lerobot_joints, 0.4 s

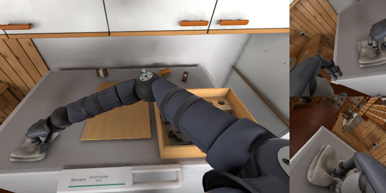R joints 81 -2 -106 72 59 -25 34, 536 222 23, 12 22 -97, 47 85 25, 4, tips 15 36 124, 24 55 126, 6 56 125, -10 41 62, -21 40 56. L joints 83 95 -77 127 74 -65 37, 425 387 176, 0 0 -100, -100 0 0, 36, tips 15 -22 124, 24 -73 126, 7 -72 125, -10 -40 66, -21 -40 59. Torso joints 716. Base. Head -27 45. Camera 109 -41 548, 64 -32 -70, -45 -89 -1
{"right_j1.pos": 80.8, "right_j2.pos": -1.9, "right_j3.pos": -105.9, "right_j4.pos": 71.7, "right_j5.pos": 58.8, "right_j6.pos": -24.5, "right_j7.pos": 34.3, "right_grip.pos": 4, "right_thumb_x.pos": 15.0, "right_thumb_y.pos": 36.5, "right_thumb_z.pos": 124.4, "right_index_x.pos": 24.0, "right_index_y.pos": 54.5, "right_index_z.pos": 126.4, "right_middle_x.pos": 6.3, "right_middle_y.pos": 56.3, "right_middle_z.pos": 125.1, "right_ring_x.pos": -9.5, "right_ring_y.pos": 40.7, "right_ring_z.pos": 62.1, "right_little_x.pos": -20.8, "right_little_y.pos": 40.1, "right_little_z.pos": 56.3, "left_j1.pos": 83.4, "left_j2.pos": 94.7, "left_j3.pos": -76.8, "left_j4.pos": 127.3, "left_j5.pos": 73.6, "left_j6.pos": -64.7, "left_j7.pos": 36.7, "left_grip.pos": 37, "left_thumb_x.pos": 15.0, "left_thumb_y.pos": -21.5, "left_thumb_z.pos": 124.1, "left_index_x.pos": 24.0, "left_index_y.pos": -72.6, "left_index_z.pos": 125.7, "left_middle_x.pos": 6.7, "left_middle_y.pos": -72.2, "left_middle_z.pos": 125.1, "left_ring_x.pos": -9.8, "left_ring_y.pos": -40.2, "left_ring_z.pos": 66.0, "left_little_x.pos": -21.1, "left_little_y.pos": -39.6, "left_little_z.pos": 59.3, "t1.pos": 715.5, "forward.pos": 0.0, "left.pos": 0.0, "turn_left.pos": 0.0, "pan.pos": -27.0, "tilt.pos": 44.9}

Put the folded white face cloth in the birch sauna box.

{"right_j1.pos": 83.9, "right_j2.pos": -0.9, "right_j3.pos": -104.3, "right_j4.pos": 74.6, "right_j5.pos": 61.8, "right_j6.pos": -27.5, "right_j7.pos": 33.4, "right_grip.pos": 0, "right_thumb_x.pos": 21.9, "right_thumb_y.pos": 79.9, "right_thumb_z.pos": 98.0, "right_index_x.pos": 16.3, "right_index_y.pos": 27.3, "right_index_z.pos": 113.5, "right_middle_x.pos": 4.8, "right_middle_y.pos": 34.0, "right_middle_z.pos": 111.9, "right_ring_x.pos": -9.7, "right_ring_y.pos": 41.7, "right_ring_z.pos": 57.6, "right_little_x.pos": -21.1, "right_little_y.pos": 41.1, "right_little_z.pos": 53.1, "left_j1.pos": 83.4, "left_j2.pos": 94.9, "left_j3.pos": -76.8, "left_j4.pos": 127.5, "left_j5.pos": 73.6, "left_j6.pos": -64.7, "left_j7.pos": 36.7, "left_grip.pos": 37, "left_thumb_x.pos": 14.9, "left_thumb_y.pos": -21.6, "left_thumb_z.pos": 124.1, "left_index_x.pos": 23.8, "left_index_y.pos": -72.4, "left_index_z.pos": 125.6, "left_middle_x.pos": 6.7, "left_middle_y.pos": -72.1, "left_middle_z.pos": 125.1, "left_ring_x.pos": -9.9, "left_ring_y.pos": -40.1, "left_ring_z.pos": 66.0, "left_little_x.pos": -21.7, "left_little_y.pos": -39.5, "left_little_z.pos": 59.3, "t1.pos": 715.4, "forward.pos": 0.0, "left.pos": -0.2, "turn_left.pos": 0.0, "pan.pos": -26.9, "tilt.pos": 44.9}
